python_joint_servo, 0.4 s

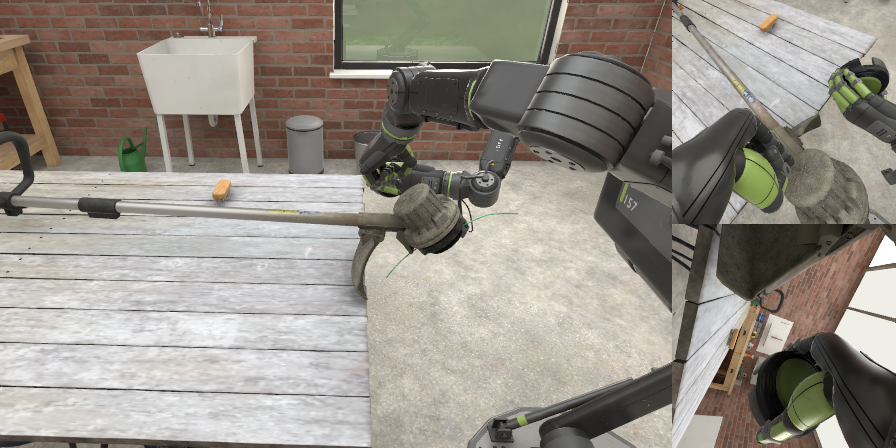R joints 69 78 -114 130 -39 -81 47, 446 -404 133, 58 -79 -20, 81 54 23, 95, tips 15 -8 124, 22 103 125, 3 102 125, -12 100 122, -28 96 107. L joints 116 -4 -111 73 -59 52 -130, 451 -180 237, -41 -16 -90, -84 45 31, 0, tips 21 -44 80, 17 -48 124, 6 -43 74, -10 -40 66, -22 -39 60. Torso joints 337. Camera 538 591 620, 3 -85 -52, -100 -4 0
right.servo_j([1.206, 1.354, -1.988, 2.271, -0.677, -1.421, 0.812])
right.gripper.move(0.095)
right.move_thumb(0.015, -0.008, 0.124)
right.move_index(0.022, 0.103, 0.125)
right.move_middle(0.003, 0.102, 0.125)
right.move_ring(-0.012, 0.100, 0.122)
right.move_little(-0.028, 0.096, 0.107)
left.servo_j([2.027, -0.074, -1.932, 1.266, -1.028, 0.915, -2.267])
left.gripper.move(0.000)
left.move_thumb(0.021, -0.044, 0.080)
left.move_index(0.017, -0.048, 0.124)
left.move_middle(0.006, -0.043, 0.074)
left.move_ring(-0.010, -0.040, 0.066)
left.move_little(-0.022, -0.039, 0.060)
torso.move(0.337)

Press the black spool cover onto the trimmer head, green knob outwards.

right.servo_j([0.892, 1.355, -2.154, 2.263, -1.401, -1.618, 0.793])
right.gripper.move(0.081)
right.move_thumb(0.014, 0.038, 0.125)
right.move_index(0.020, 0.078, 0.129)
right.move_middle(0.004, 0.083, 0.125)
right.move_ring(-0.011, 0.092, 0.123)
right.move_little(-0.028, 0.095, 0.106)
left.servo_j([2.029, -0.075, -1.929, 1.262, -1.025, 0.921, -2.269])
left.move_thumb(0.022, -0.045, 0.080)
left.move_ring(-0.010, -0.040, 0.067)
torso.move(0.335)
